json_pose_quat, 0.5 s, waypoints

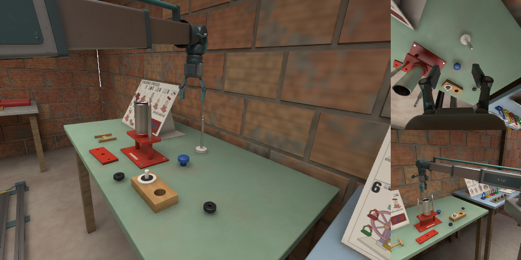R 784 -380 239, 0 0 -100, -20 -98 0, 70. Base. Camera 1 -374 353, 95 -3 -30, -2 -100 5
{"arm": {"position": [0.784, -0.380, 0.239], "rotation": [0.002, -0.995, 0.102, -0.002], "gripper": 0.070}, "base": [0.000, 0.000, 0.000]}

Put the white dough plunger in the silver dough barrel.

{"arm": {"position": [0.797, -0.431, 0.203], "rotation": [0.000, -0.995, 0.097, -0.003]}}
